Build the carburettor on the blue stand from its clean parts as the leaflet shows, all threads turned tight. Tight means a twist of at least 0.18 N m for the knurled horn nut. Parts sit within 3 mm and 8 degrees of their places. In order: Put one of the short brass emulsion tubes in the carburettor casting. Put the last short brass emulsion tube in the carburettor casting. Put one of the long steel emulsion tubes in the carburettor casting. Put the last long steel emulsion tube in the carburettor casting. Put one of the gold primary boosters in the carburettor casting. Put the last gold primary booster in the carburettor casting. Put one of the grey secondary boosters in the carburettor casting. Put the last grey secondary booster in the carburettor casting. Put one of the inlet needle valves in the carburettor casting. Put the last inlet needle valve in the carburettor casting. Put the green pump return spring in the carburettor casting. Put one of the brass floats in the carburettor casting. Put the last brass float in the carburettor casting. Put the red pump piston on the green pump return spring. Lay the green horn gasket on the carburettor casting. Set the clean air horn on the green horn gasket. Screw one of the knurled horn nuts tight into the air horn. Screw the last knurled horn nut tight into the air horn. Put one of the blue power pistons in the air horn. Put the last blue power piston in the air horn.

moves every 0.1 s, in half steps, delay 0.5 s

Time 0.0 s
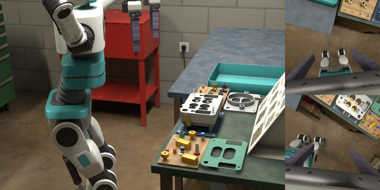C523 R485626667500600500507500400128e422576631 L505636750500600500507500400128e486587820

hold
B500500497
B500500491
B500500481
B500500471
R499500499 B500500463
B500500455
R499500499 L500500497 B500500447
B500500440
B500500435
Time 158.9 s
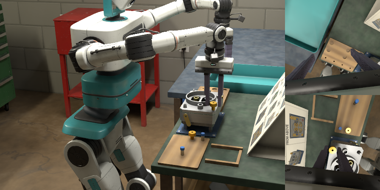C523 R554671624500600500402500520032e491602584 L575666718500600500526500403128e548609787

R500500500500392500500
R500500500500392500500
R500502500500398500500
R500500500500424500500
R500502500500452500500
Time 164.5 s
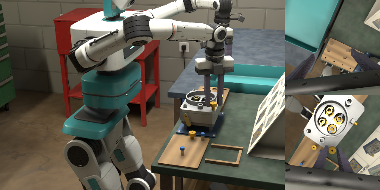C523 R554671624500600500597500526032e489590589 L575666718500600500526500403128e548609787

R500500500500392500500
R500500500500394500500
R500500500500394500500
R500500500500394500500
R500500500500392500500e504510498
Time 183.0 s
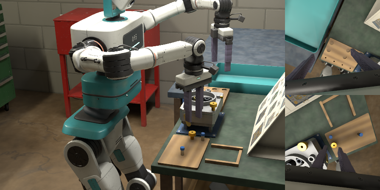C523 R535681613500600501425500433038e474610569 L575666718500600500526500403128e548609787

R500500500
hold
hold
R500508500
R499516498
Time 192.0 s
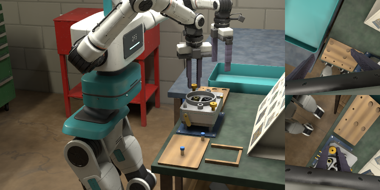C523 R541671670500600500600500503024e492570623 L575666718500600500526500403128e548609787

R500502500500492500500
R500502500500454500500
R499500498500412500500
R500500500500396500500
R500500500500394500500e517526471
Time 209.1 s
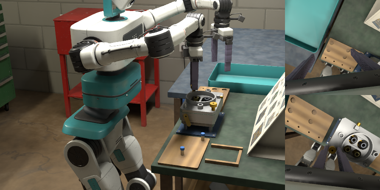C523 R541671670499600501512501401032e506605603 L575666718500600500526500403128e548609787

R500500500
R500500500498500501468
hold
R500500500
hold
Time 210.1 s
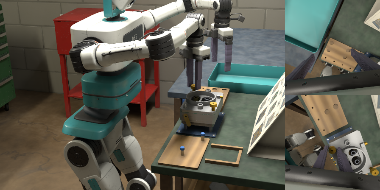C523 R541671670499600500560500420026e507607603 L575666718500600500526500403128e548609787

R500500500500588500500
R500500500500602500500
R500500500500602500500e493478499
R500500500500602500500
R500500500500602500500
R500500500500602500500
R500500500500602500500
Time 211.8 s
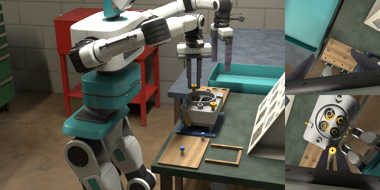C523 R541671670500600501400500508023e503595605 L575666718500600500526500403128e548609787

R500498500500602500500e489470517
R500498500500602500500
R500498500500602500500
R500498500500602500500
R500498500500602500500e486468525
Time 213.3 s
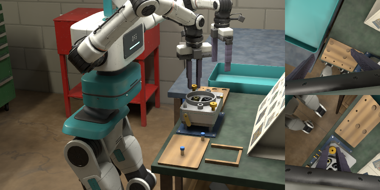C523 R541672670500600500599500511023e494573621 L575666718500600500526500403128e548609787

R500502500500420500500
R500502500500404500500
R499500498500402500500
R500500500500402500500e513524478
R500500500500400500500
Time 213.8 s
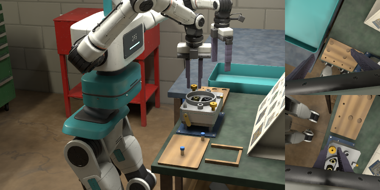C523 R541671670500600500599500487032e492571623 L575666718500600500526500403128e548609787

R500500500500400500500
R500500500500402500500
R500500500500402500500
R502500499500402500500
R500500500500402500500
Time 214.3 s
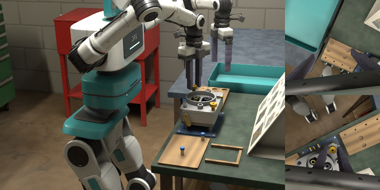C523 R541671670500600500574500568032e496578615 L575666718500600500526500403128e548609787

R500500500500402500500e508520489
R500500500500400500500
R500500500500400500500
R500502500500402500500
R500502500500402500500
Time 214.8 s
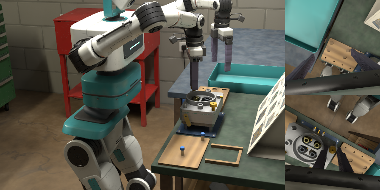C523 R541671670500600500488500599032e500586609 L575666718500600500526500403128e548609787

R500500500500402500500
R500500500500402500500e504516494
R500500500500400500500
R498498501500400500500
R500500500500402500500
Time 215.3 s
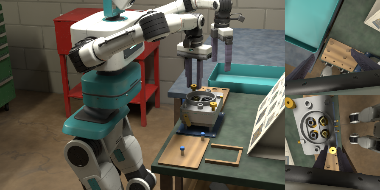C523 R541671670500600500412500547032e503593606 L575666718500600500526500403128e548609787

R500502500500402500500
R500500500500402500500
R500500500500406500500e504512500
R500502500500428500500
R500502500500454500500
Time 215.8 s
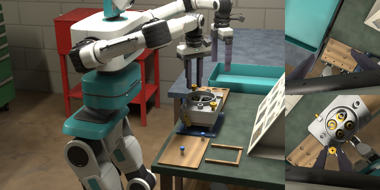C523 R541671670500600500410500455032e504599604 L575666718500600500526500403128e548609787

R500500500500476500500
hold
hold
R500500500500502500468
hold
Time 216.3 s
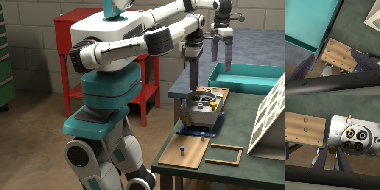C523 R541671670500600501475501403032e505604603 L575666718500600500526500403128e548609787

hold
hold
hold
hold
hold
hold
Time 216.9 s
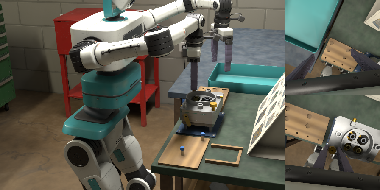C523 R541671670500600501485501401032e506604603 L575666718500600500526500403128e548609787

R500500500498542501500
R500500500498584501500
R500500500498596501500
R500500500498598501500e494476505
R500500500500598500500
R500500500500598500500
R500500500500600500500
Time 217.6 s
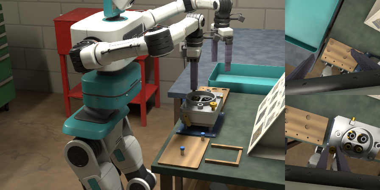C523 R541671670500600501472501404023e506604603 L575666718500600500526500403128e548609787

R500500500500600500500
R500500500500598500500e494476510
R500500500500598500500
R500500500500598500500
R500500500500598500500e491474513
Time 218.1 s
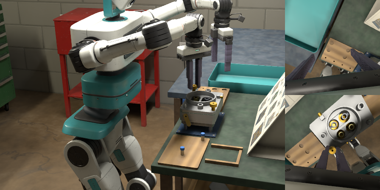C523 R541671670500600501406501465023e504598604 L575666718500600500526500403128e548609787

R503500501501598502500
R502500499500598500500
R502500499500600500500
R502500499500594500500e489470514
R502500499500568500500
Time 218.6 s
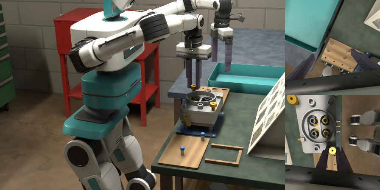C523 R541672670501600500417501556023e502592606 L575666718500600500526500403128e548609787

R502500499500540500500
R502500499500528500500
R502500499500526500500
R502500499499526498500
R502500499499524498500
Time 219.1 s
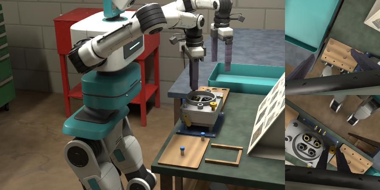C523 R541672670500600500496500600023e500585610 L575666718500600500526500403128e548609787

R502500499500518500500
R502500499500512500500
R502500499500510500500
R502500499500510500500
R502500499500510500500
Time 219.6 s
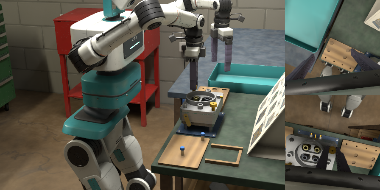C523 R541672670500600500527500596023e499583612 L575666718500600500526500403128e548609787

R502500499499510498500
R502500499499516498500
R502500499500524500500
R502500499500526500500
R502500499500526500500
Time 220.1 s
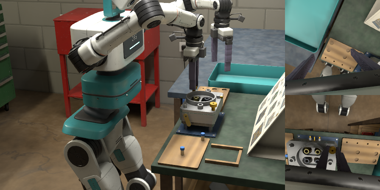C523 R541672670500600500539500592023e498582612 L575666718500600500526500403128e548609787

R502500499500520500500
R500500500500496500500
hold
hold
hold
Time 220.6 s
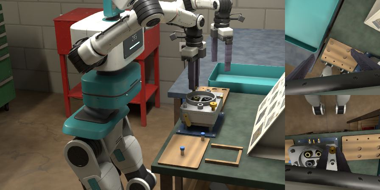C523 R541672670500600500553500585023e498581613 L575666718500600500526500403128e548609787

hold
R500500500500508500500
R500500500500520500500
R500500500500528500500
R500500500500496500500
hold
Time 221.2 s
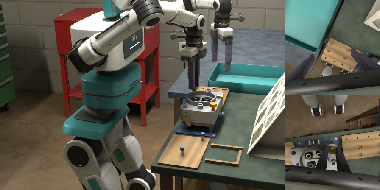C523 R541672670500600500557500582023e498580613 L575666718500600500526500403128e548609787

hold
hold
hold
R500500500500498500511
hold
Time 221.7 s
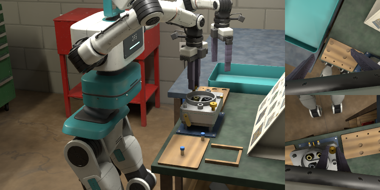C523 R541672670500600500561500579023e498580614 L575666718500600500526500403128e548609787

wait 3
R500500500500498500500
R500498500
R500484500
R501470497500498500500
R500464482500488500500
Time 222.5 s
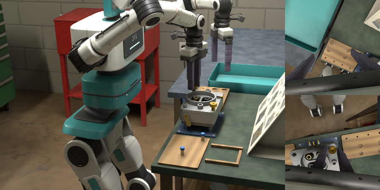C523 R541672670500600500560500580034e498580613 L575666718500600500526500403128e548609787

R501462466500476500493
R503470445500468500500
R503478427500466500500
R502488416500466500500
R505494412498464501500
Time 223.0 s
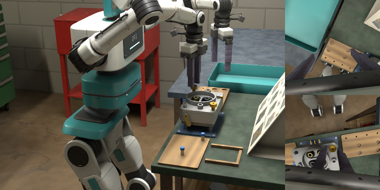C523 R541667669500600500558500581034e497579613 L575666718500600500526500403128e548609787

R504500411498464501500
R505506408500466500500
R503514409500466500500e469522448
R503520409497464499500
R505528412497464499500
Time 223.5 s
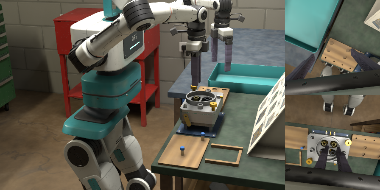C523 R541661651500600501531499595027e490580599 L575666718500600500526500403128e548609787

R505542417498464501500
R504558424500466500500
R503572436500468500500
R501580459499474498500
R501578479499484498500e504530491
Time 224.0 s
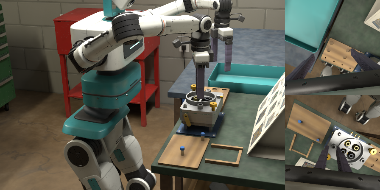C523 R542664625500600500497500600027e482587584 L575666718500600500526500403128e548609787

R501558493498492501500
R502534499
R500516500499500498500
hold
hold
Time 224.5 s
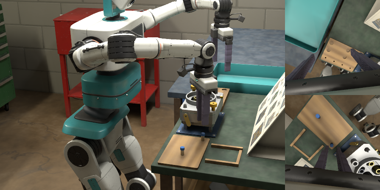C523 R543683609500600500468500595027e477599574 L575666718500600500526500403128e548609787

hold
hold
R500506500
R501514502
R501516502
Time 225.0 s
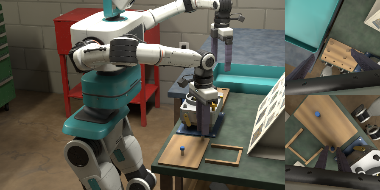C523 R543690608500600500466501594027e479602574 L575666718500600500526500403128e548609787

R500512500
R500506500
R500502500
hold
R500500500500500500473
hold
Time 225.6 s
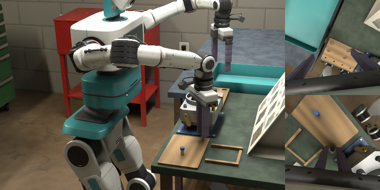C523 R543692608500600500467500594027e479603574 L575666718500600500526500403128e548609787

hold
hold
hold
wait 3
R500492500
R500478500
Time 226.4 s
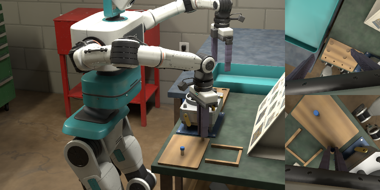C523 R543693608500600500467501594013e479604574 L575666718500600500526500403128e548609787

R502452504
R502426508
R503410519
R506406533
R509414549e515456533
R513426565e524456542
R515440578e534464548
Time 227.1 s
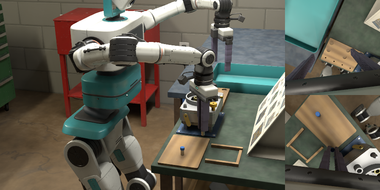C523 R543685609501600500467500594013e478602574 L575666718500600500526500403128e548609787

R518456587e538472552
R519474594e543480557
R519486598e545486562
R520498600e544492565
R520510600e544498568
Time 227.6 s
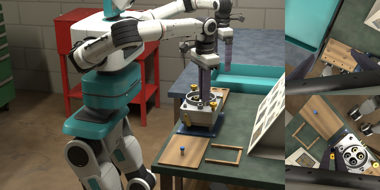C523 R546662622500600499466501594013e481591581 L575666718500600500526500403128e548609787

R518522592
R516534579
R511536557
R507530530
R503520510502500499500
